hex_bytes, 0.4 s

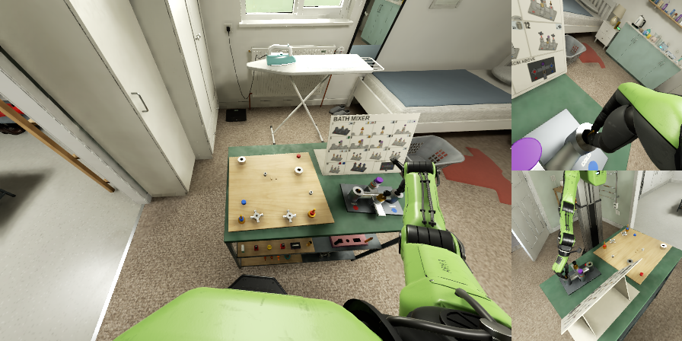R 630 642 375, 0 100 0, 97 0 25, 0, tips 15 38 124, 16 55 126, 6 45 65, -10 42 58. Base. Camera 734, 0 80 60, 100 0 0

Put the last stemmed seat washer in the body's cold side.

7FF8048558028007CFFFF800800800800800800800800800800800800800800800
